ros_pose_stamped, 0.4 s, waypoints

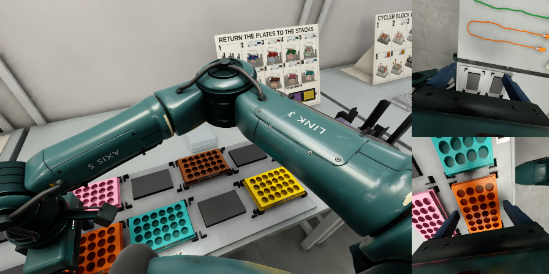R 291 155 28, 0 0 -100, -100 -5 0, 99. L 290 436 164, -2 1 -100, 100 0 -2, 104. Base. Head -18 43. Camera 108 -26 437, 70 -23 -68, -31 -95 0
right_pose: {position: {x: 0.2905, y: 0.1554, z: 0.0280}, orientation: {x: 0.726, y: -0.688, z: 0.001, w: 0.001}}
right_gripper: {position: 0.0986}
left_pose: {position: {x: 0.2899, y: 0.4360, z: 0.1636}, orientation: {x: -0.706, y: -0.709, z: 0.002, w: 0.010}}
left_gripper: {position: 0.1038}
base: {forward: 0.0000, left: 0.0000, turn_left: 0.000}
head: {pan: -0.314, tilt: 0.749}

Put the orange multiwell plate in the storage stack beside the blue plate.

right_gripper: {position: 0.0679}
